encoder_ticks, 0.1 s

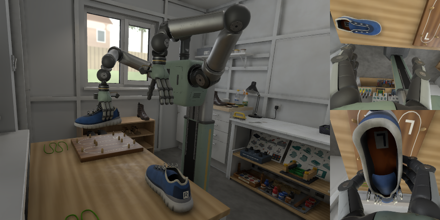R joints 115 26 -115 103 -72 18 65, 523 -125 971, 1 -1 -100, -18 98 -1, 65, tips 0 -42 145, 23 40 146, 0 41 146, -23 42 147. L joints 156 48 -133 128 -76 39 -112, 402 272 1118, 0 0 -100, 0 -100 0, 126, tips 0 76 145, 23 -74 147, 0 -74 147, -23 -74 147. Torso joints 713. Base. Camera 848 1002 1216, -55 -82 -17, -84 55 5
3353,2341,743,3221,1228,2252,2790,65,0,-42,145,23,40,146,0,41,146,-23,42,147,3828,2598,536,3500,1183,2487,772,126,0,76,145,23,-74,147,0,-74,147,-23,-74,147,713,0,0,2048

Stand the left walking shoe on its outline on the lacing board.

3318,2270,773,3220,1237,2233,2934,51,0,-17,139,23,25,145,0,26,145,-23,29,145,3830,2598,536,3499,1182,2488,771,126,0,76,145,23,-74,147,0,-74,147,-23,-74,147,713,0,0,2048
